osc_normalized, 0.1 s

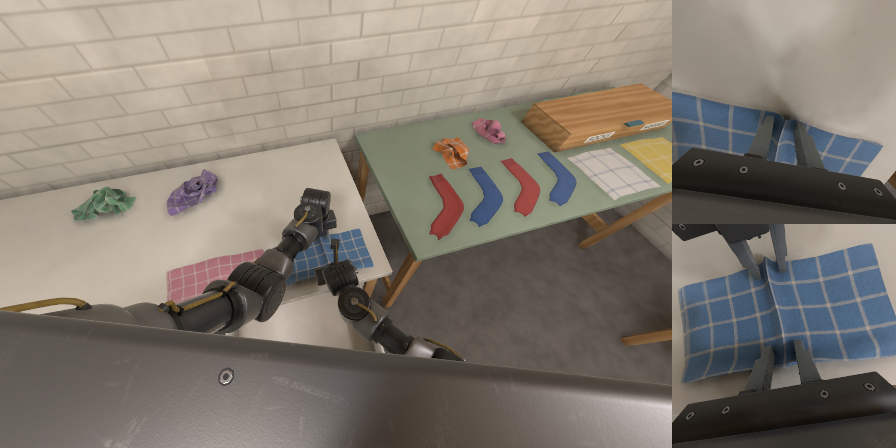R 441 60 817, 46 20 -87, 38 -92 -1, 29. L 560 108 814, 1 0 -100, 38 -92 0, 29. Base. Head 6 57. Camera 118 7 1597, 54 5 -84, 10 -99 0

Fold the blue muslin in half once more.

[0.000, 0.000, 0.000, 0.000, 0.000, 0.000, 0.48, 0.000, 0.000, 0.000, 0.000, 0.000, 0.000, 0.48, 0.000, 0.000, 0.000, 0.000, 0.000]
